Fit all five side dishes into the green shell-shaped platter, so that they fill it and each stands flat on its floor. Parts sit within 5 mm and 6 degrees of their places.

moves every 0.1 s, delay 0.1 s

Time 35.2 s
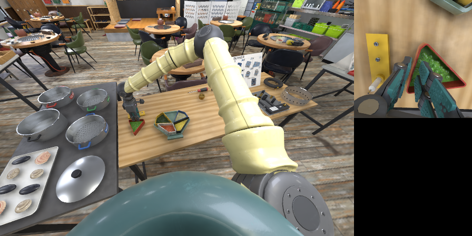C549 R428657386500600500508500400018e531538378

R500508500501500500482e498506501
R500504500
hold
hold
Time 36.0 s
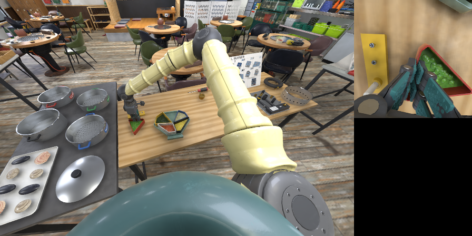C549 R428659386500600501508501400002e530539378

R514457504e525480497
R530464510499499500500e537483498
R545476515499498500500e548487498
R558489520499497500500e557494498
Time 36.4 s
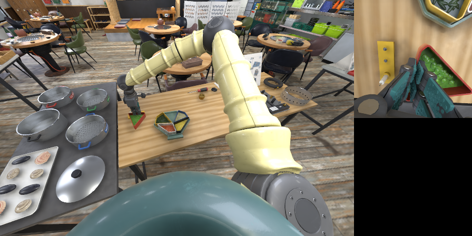C549 R435643388500600501509501400002e541531377

R564497522499496500500e560500497
R566501523500496499500e561503495
R566504522500497499500e559506493
R562507521500497499500e554508492
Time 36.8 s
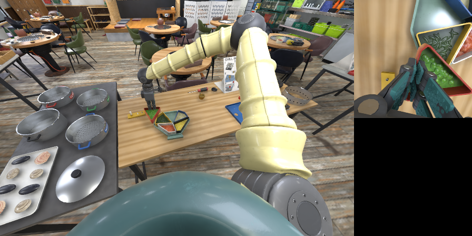C549 R462640397500600501515501401002e567529375

R556509519500497499500e546510492
R542508514
R527506508500499499500
R512502504
